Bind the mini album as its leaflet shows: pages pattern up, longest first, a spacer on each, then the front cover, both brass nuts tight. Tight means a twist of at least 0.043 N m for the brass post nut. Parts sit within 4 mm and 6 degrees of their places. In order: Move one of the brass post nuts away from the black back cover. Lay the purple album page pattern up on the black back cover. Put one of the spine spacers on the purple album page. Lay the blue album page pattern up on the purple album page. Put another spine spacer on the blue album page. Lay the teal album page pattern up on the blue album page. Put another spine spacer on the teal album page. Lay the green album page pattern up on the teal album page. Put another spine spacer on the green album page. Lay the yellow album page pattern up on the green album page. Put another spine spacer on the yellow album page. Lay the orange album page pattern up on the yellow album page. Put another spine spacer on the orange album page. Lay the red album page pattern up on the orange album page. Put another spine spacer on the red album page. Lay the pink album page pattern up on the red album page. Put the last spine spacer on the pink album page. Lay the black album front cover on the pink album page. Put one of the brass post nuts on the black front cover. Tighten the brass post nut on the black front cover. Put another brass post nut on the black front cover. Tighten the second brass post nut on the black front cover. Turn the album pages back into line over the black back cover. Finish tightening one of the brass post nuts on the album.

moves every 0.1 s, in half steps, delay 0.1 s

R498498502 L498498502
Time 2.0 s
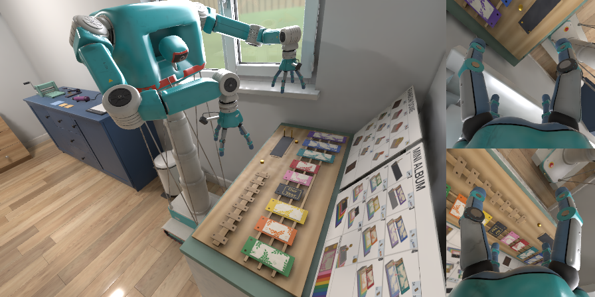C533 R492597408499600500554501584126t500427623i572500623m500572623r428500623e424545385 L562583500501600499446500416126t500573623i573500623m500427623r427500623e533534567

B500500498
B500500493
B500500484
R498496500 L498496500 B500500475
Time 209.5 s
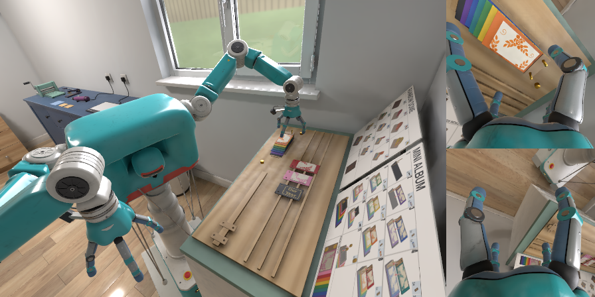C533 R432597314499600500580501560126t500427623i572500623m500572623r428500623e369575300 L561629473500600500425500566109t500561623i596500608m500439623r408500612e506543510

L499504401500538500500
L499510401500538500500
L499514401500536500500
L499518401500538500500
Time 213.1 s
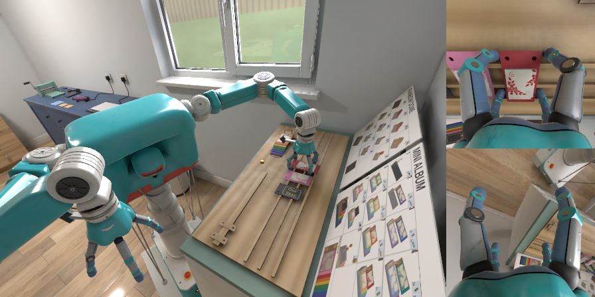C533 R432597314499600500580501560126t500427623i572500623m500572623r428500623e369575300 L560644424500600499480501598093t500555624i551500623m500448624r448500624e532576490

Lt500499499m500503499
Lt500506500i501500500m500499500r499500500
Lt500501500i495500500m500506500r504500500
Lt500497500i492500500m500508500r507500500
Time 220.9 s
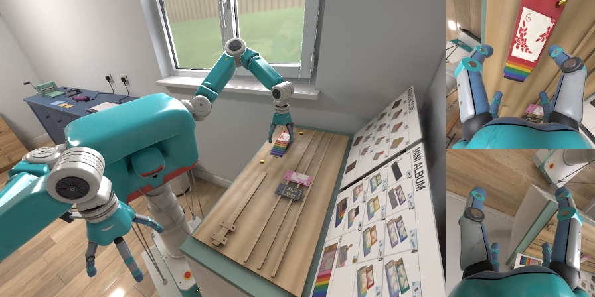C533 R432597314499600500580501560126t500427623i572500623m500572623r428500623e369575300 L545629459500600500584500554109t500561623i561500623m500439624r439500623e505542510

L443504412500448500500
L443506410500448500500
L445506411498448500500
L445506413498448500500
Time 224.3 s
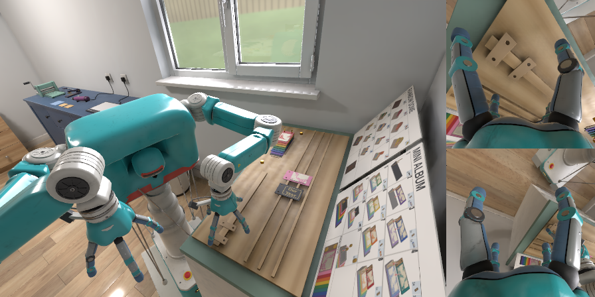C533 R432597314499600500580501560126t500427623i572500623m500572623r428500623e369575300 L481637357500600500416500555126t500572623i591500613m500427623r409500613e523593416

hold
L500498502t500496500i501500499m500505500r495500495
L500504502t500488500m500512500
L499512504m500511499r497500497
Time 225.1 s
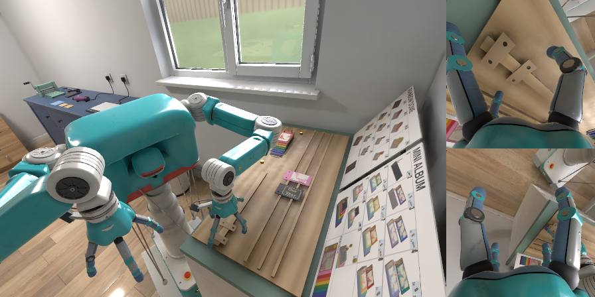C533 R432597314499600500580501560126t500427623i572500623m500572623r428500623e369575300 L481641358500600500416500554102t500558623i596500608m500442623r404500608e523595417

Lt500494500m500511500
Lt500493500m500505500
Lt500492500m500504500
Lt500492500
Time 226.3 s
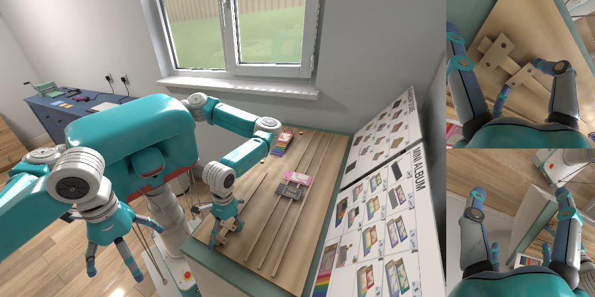C533 R432597314499600500580501560126t500427623i572500623m500572623r428500623e369575300 L481643358500600500416500555057t500535623i597500608m500465623r403500608e523596417

Li495500504
Lt500498500i498500502
Li498500502m500503500r502500501
Li498500502
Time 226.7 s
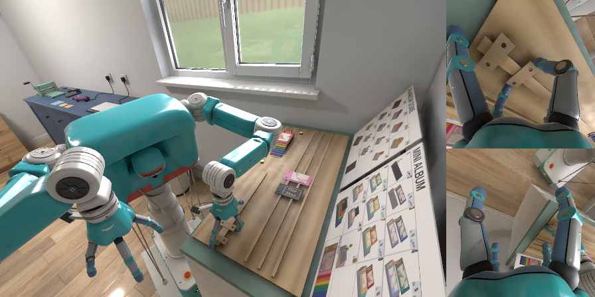C533 R432597314499600500580501560126t500427623i572500623m500572623r428500623e369575300 L481643358500600500416500555055t500537623i592500612m500468623r406500611e523596417

hold
Lr502500502
L500494502
L500484502i501500499
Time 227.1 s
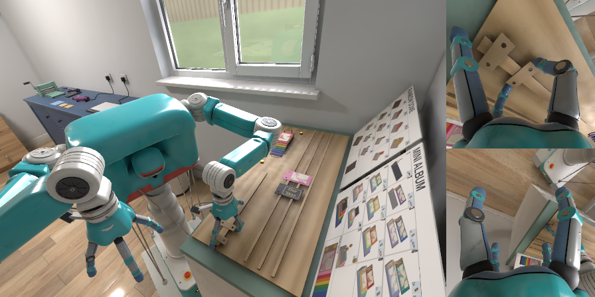C533 R432597314499600500580501560126t500427623i572500623m500572623r428500623e369575300 L481643358500600500416500555055t500537623i590500613m500468623r408500612e523596417

L503476507t500497499r501500500
L511474522r498500499
L522478542i499500501r499500499
L539484563t500498500m500504499r501500500
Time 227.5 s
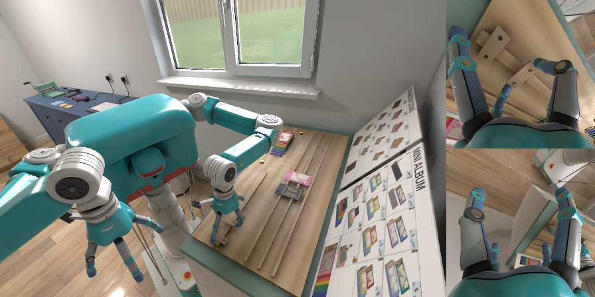C533 R432597314499600500580501560126t500427623i572500623m500572623r428500623e369575300 L483639361500600500416500555055t500536623i591500613m500468623r409500613e524594419

L549488578500498500500
L553488587i501500499
L555488589
L555488589
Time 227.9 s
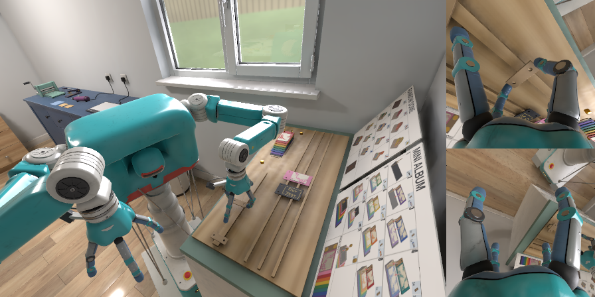C533 R432597314499600501580501560126t500427623i572500623m500572623r428500623e369575300 L494637378500600500416500554055t500537623i591500613m500468623r411500614e533592435

L555490589i499500500
L555490589e513464613
L555488589
L555488589
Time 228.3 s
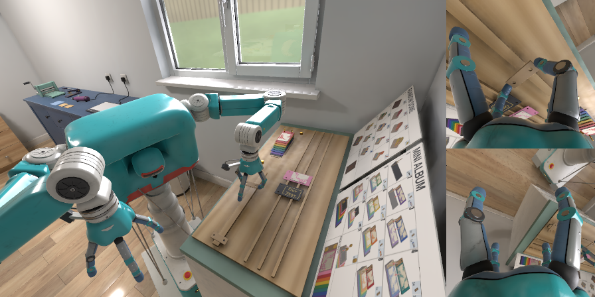C533 R432597314499600501580501560126t500427623i572500623m500572623r428500623e369575300 L506635397500600500416500554055t500537623i590500613m500468623r411500613e537587459

L555488589
L555488589
L555488591
L555488591
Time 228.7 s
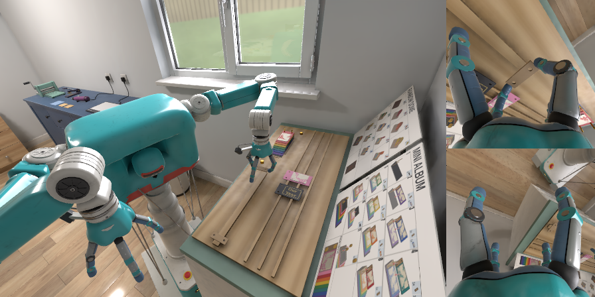C533 R432597314499600501580501560126t500427623i572500623m500572623r428500623e369575300 L518633416500600500416500554055t500537623i590500613m500468623r411500613e534575484

L557488590
L557488590
L557488592
L557488592
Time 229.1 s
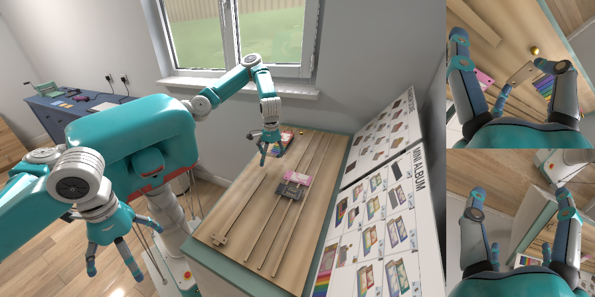C533 R432597314499600500580501560126t500427623i572500623m500572623r428500623e369575300 L531631435500600500416500554055t500537623i590500613m500468623r411500613e521558502

L555488589
L555490589
L557492592e460472520
L555496591
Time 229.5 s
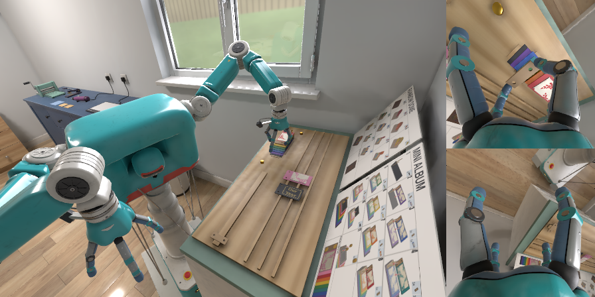C533 R432597314499600500580501560126t500427623i572500623m500572623r428500623e369575300 L543629454500600500416500554055t500537623i590500613m500468623r411500613e508545508

L555498589
L555500591
L551500587
L547500578
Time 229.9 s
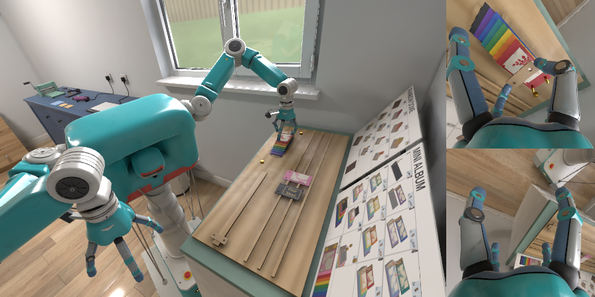C533 R432597314499600500580501560126t500427623i572500623m500572623r428500623e369575300 L555630473500600500416500554055t500537623i590500613m500468623r411500613e504542511

L537498562
L524498542
L515498523
L507498509
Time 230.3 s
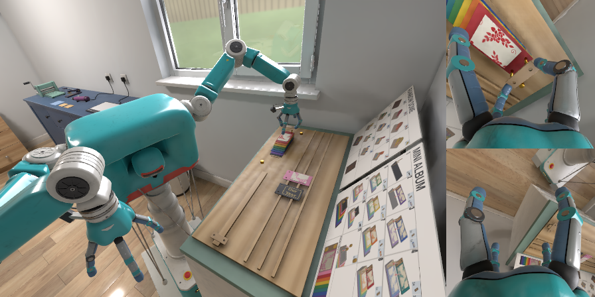C533 R432597314499600500580501560126t500427623i572500623m500572623r428500623e369575300 L562630485500600500416500554055t500537623i590500613m500468623r411500613e504543512

hold
hold
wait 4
L495498495498500500500
L492500489498502500500
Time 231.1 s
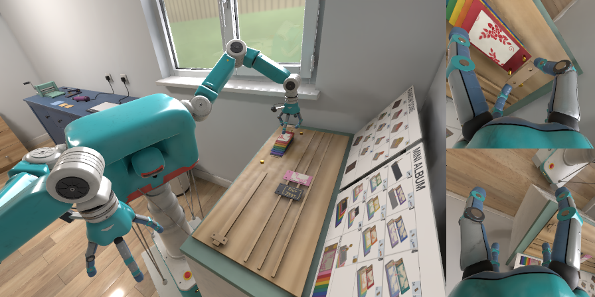C533 R432597314499600500580501560126t500427623i572500623m500572623r428500623e369575300 L563630486500600500416500554055t500537623i590500613m500468623r411500613e504543512

L492504489
L493508491
L497512495
L498514500
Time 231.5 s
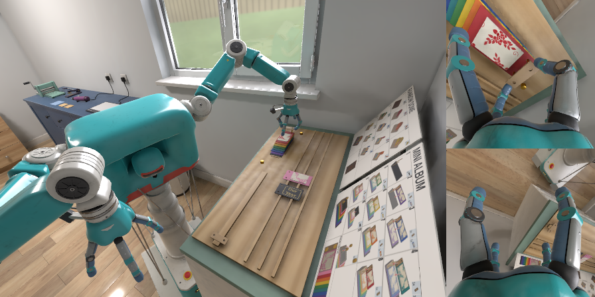C533 R432597314499600500580501560126t500427623i572500623m500572623r428500623e369575300 L561631483500600500416500555055t500537623i590500613m500468623r411500613e504543512

L498516502
L498516502
L500516502
L500514502
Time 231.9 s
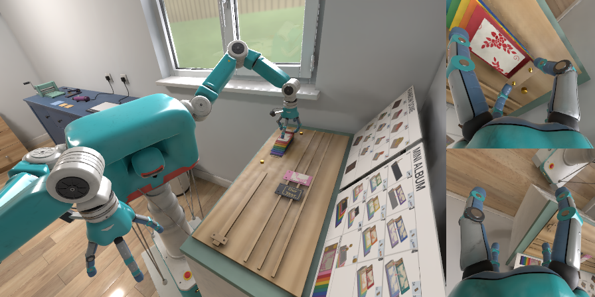C533 R432597314499600500580501560126t500427623i572500623m500572623r428500623e369575300 L561635483500600500416500555055t500537623i590500613m500468623r411500613e505544511

L500508500
hold
hold
hold
Lt500499500m500502500
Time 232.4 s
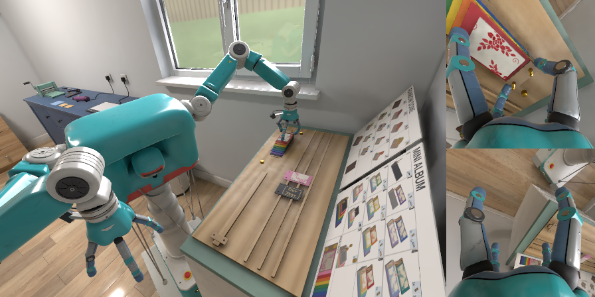C533 R432597314499600500580501560126t500427623i572500623m500572623r428500623e369575300 L561637483500600500416500555056t500537623i590500613m500468623r411500613e506545511

Lt500499500m500501500
Lt500502500m500498500
Lt500503500m500497500
Lt500504500m500496500
L498498502i501500499m500494500r498500499
Lt500501500i504500497r496500497
Lt500499500m500496500r496500497
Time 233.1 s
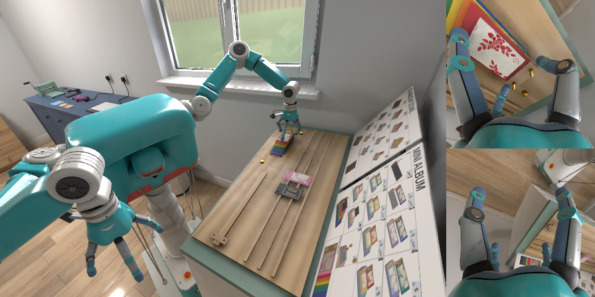C533 R432597314499600500580501560126t500427623i572500623m500572623r428500623e369575300 L561637483500600500416500555064t500541623i590500613m500463623r409500613e506545511

Lr496500497
Li503500498
Lr497500498
Li502500498
Li501500499
L500492500t500508500m500492500
L500482500t500517500m500483500
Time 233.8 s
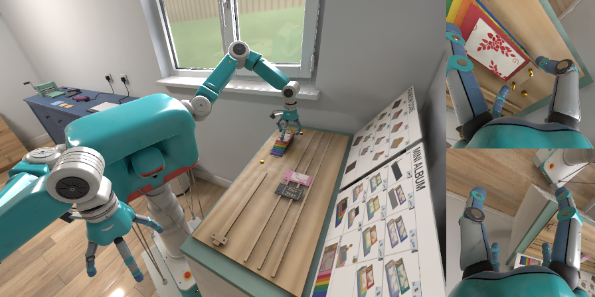C533 R432597314499600500580501560126t500427623i572500623m500572623r428500623e369575300 L561637483500600500416500555066t500540623i596500609m500460623r403500608e506545511

L498470498t500520500m500479500
L497458491500502500500
L496462471500508500500
L492476444500518500500
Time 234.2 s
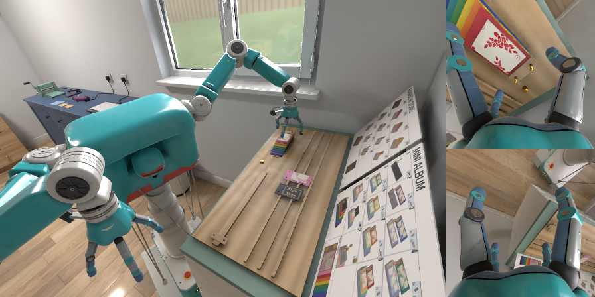C533 R432597314499600500580501560126t500427623i572500623m500572623r428500623e369575300 L561632482500600500417500555105t500559623i596500608m500441624r403500608e504543511

L488492421500524500500
L486498407500528500500
L485502399500530500500
L486504397500530500500
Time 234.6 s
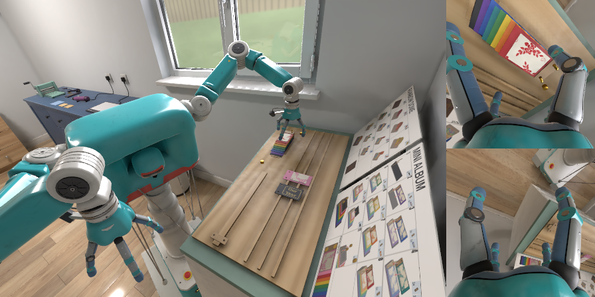C533 R432597314499600500580501560126t500427623i572500623m500572623r428500623e369575300 L559629467500600500427500568110t500561623i596500608m500438623r403500608e508546510

L485508399500530502500
L485512399500530502500
L485516399500530500500
L485516399498530500500
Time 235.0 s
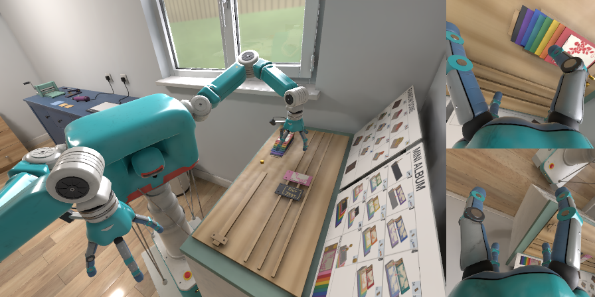C533 R432597314499600500580501560126t500427623i572500623m500572623r428500623e369575300 L556631444500600500444500583110t500561623i596500608m500438623r403500608e519557504

L485516399498530500500
L485514401500530500500e545556434
L484514406500530500500e537548431
L486512419500526500500e528542438
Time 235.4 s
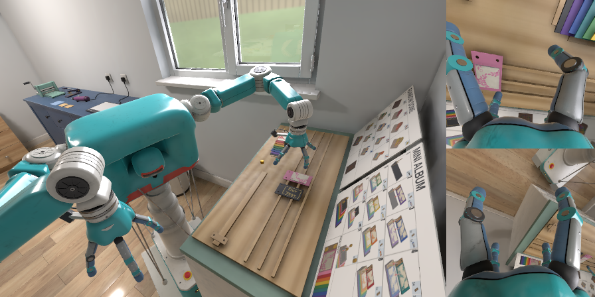C533 R432597314499600500580501560126t500427623i572500623m500572623r428500623e369575300 L552635422500600500464500593110t500561623i596500608m500438623r403500608e531570491

L489510438500518500500
L494504461498512500500
L495502479
L497498493500502500500
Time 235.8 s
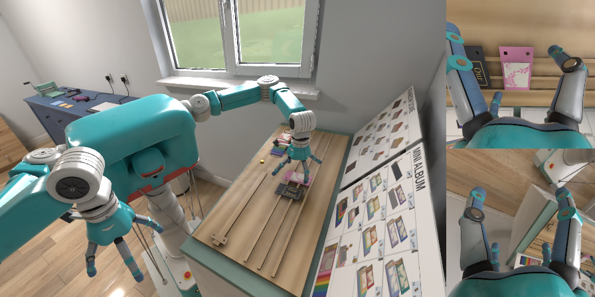C533 R432597314499600500580501560126t500427623i572500623m500572623r428500623e369575300 L550637408500600500478500598110t500561623i596500608m500438623r403500608e535578479

hold
hold
hold
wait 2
Lt500502500i497500503m500498500r503500503
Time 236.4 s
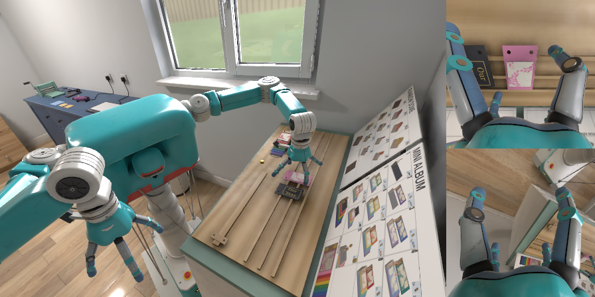C533 R432597314499600500580501560126t500427623i572500623m500572623r428500623e369575300 L550637407500600500479500598110t500561623i596500608m500438623r403500608e535578478

Lt500506500i489500508m500495500r511500508
Lt500509500i481500512m500492500r519500512
Lt500509500i480500512m500491500r520500512
hold
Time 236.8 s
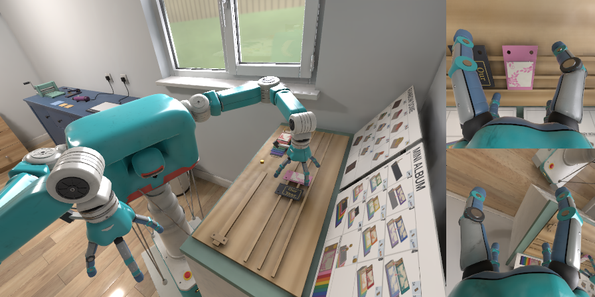C533 R432597314499600500580501560126t500427623i572500623m500572623r428500623e369575300 L550637407500600500479500598124t500569623i583500618m500431623r417500618e535578478

hold
hold
Li498500501
L498500500t500495500i495500500m500505500r505500500
L498506500t500488500i487500500m500512500r512500500
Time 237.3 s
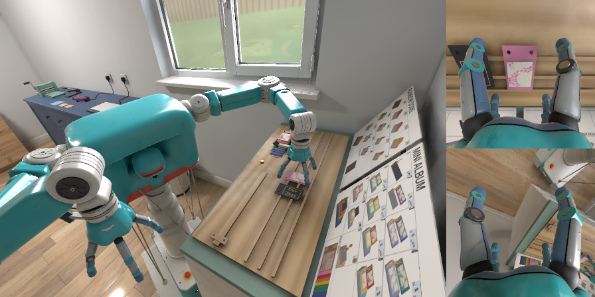C533 R432597314499600500580501560126t500427623i572500623m500572623r428500623e369575300 L550637407500600500479500598126t500573623i573500623m500427623r427500623e535578478

L498514502t500489500
L498518502498502498500t500491499i489500499m500510499r510500499
L496520499t500494500i496500500m500503500r503500500
L498518500t500496500i497500500m500504500r504500500
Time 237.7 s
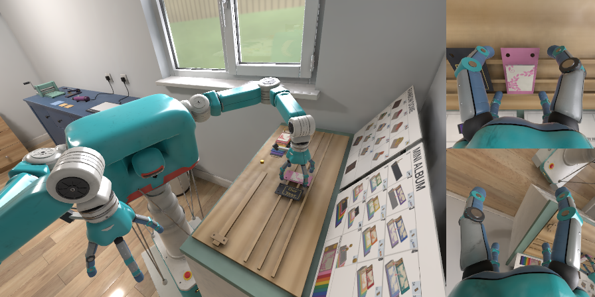C533 R432597314499600500580501560126t500427623i572500623m500572623r428500623e369575300 L550641407501600499480501598105t500559623i558500623m500441623r441500623e535579478

L498514502t500503501i495500501m500505501r505500501
L500506502t500501501i490500501m500509501r509500501
Lt500499500i499500500m500499500r499500500
Lt500496500i496500500m500504500r504500500
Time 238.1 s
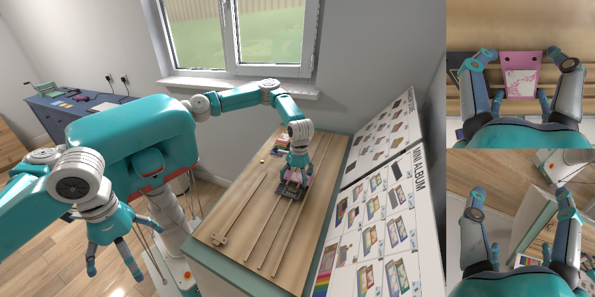C533 R432597314499600500580501560126t500427623i572500623m500572623r428500623e369575300 L550644407501600499480501598100t500559624i552500624m500446624r447500624e536581478

Lt500495500i496500500m500506500r505500500
Lt500496500r507500500
Lt500494499i496500499m500503499r503500499
Lt500496499i497500499m500503499r503500499
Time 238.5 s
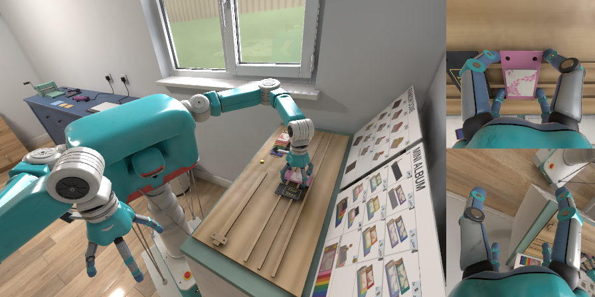C533 R432597314499600500580501560126t500427623i572500623m500572623r428500623e369575300 L550644407501600499480501598090t500553624i549500624m500450624r451500624e536581478

Lt500497499m500498499r498500499
Lt500501500i497500500m500503500r503500500
Lt500497500i492500500m500508500r508500500
Lm500508500r508500500
Lt500494500i492500500m500507500r508500500
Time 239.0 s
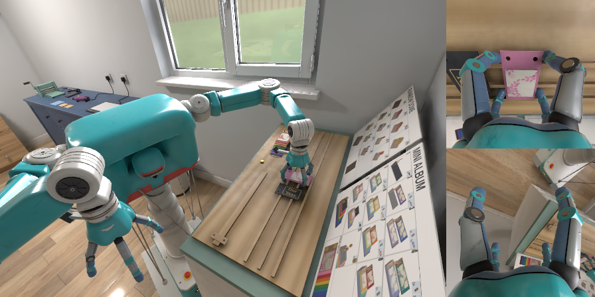C533 R432597314499600500580501560126t500427623i572500623m500572623r428500623e369575300 L550644407501600499480501598086t500551623i546500623m500452623r452500623e536581478

hold
Lt500494500i492500499m500507499r508500499
Li493500499m500506499r506500499
Lt500498500i494500500m500504500r504500500
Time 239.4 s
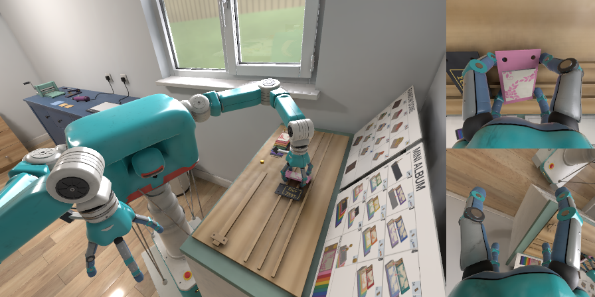C533 R432597314499600500580501560126t500427623i572500623m500572623r428500623e369575300 L550644407500600499480501598076t500546623i543500623m500457623r457500623e536581478

Lt500502500i499500500m500499500r499500500
hold
Lt500501500i499500500
Lt500499500i499500500m500501500r501500500
Lt500499500i501500500m500499500r499500500
Lt500502500i502500500m500498500r498500500
Lt500504500i504500500m500496500r496500500
Lt500507500i509500500m500492500r492500500
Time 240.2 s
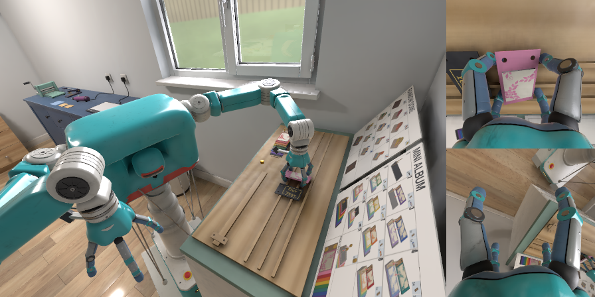C533 R432597314499600500580501560126t500427623i572500623m500572623r428500623e369575300 L550644407501600499480501598078t500546623i544500623m500455623r456500623e536581478

Lt500508500i511500500m500490500r489500500
Lm500492500
hold
hold
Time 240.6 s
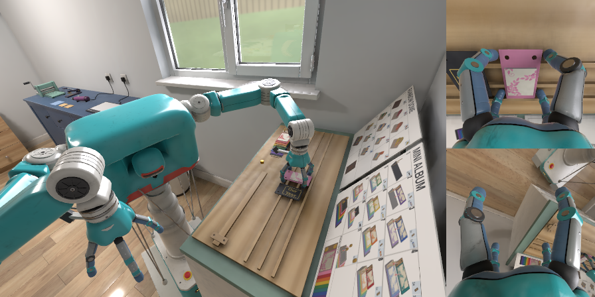C533 R432597314499600500580501560126t500427623i572500623m500572623r428500623e369575300 L550644407501600499480501598095t500555623i554500624m500446623r446500623e536581478

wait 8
L497496504
L495496503502500502500
hold
hold
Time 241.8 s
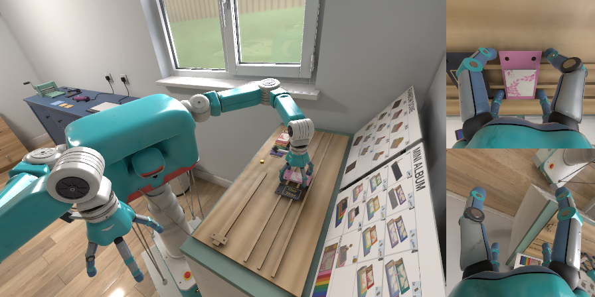C533 R432597314499600500580501560126t500427623i572500623m500572623r428500623e369575300 L549644407500600500480500598098t500556623i556500623m500444623r444500623e536580478

hold
Lt500492500i493500500m500505500r508500500
Li490500500r510500500
Lt500494500i496500500m500505500r505500500
Lt500499500i496500500m500505500r505500500
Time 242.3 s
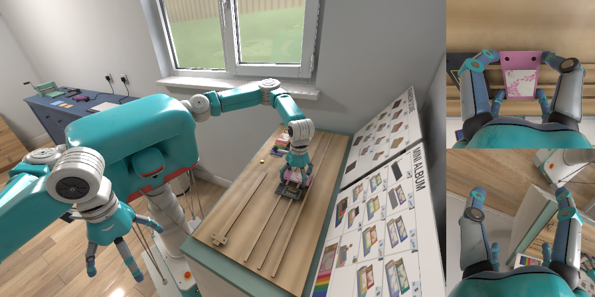C533 R432597314499600500580501560126t500427623i572500623m500572623r428500623e369575300 L549644407499600500480500598088t500549623i550500623m500448623r451500623e536581478

Lt500505500i501500500m500505500
Lt500501500i495500500m500505500r505500500
Lt500498500i492500500m500507500r507500500
hold
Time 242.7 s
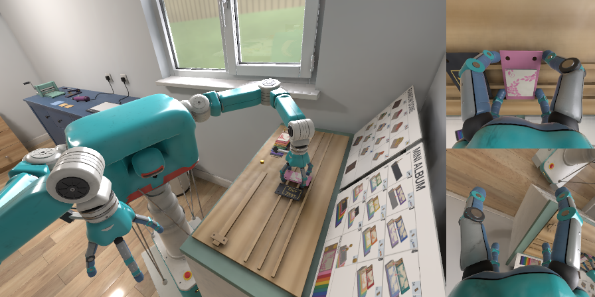C533 R432597314499600500580501560126t500427623i572500623m500572623r428500623e369575300 L549644407499600500480500598087t500551623i548500623m500451623r452500623e536581478

hold
Li496500499
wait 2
L498486502i496500500
L499476504500502498500
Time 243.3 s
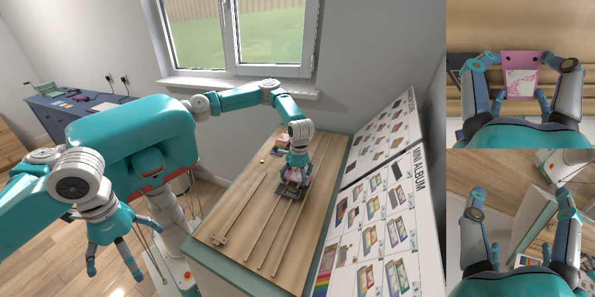C533 R432597314499600500580501560126t500427623i572500623m500572623r428500623e369575300 L549643407499600500480500598085t500550623i546500623m500452623r453500623e536581478

L500470512500508498500
L500470526500518500500
L501470547498532500500
L502472565498544500500
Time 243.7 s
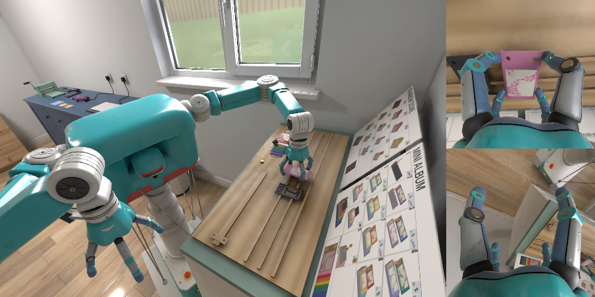C533 R432597314499600500580501560126t500427623i572500623m500572623r428500623e369575300 L550638411500600500490500599085t500550623i547500623m500452623r453500623e535577481

L502470577500552502500m499506500
L504470582500556502500m499506500
L505472584500556500500m499506500
L505474586500556500500m499506500
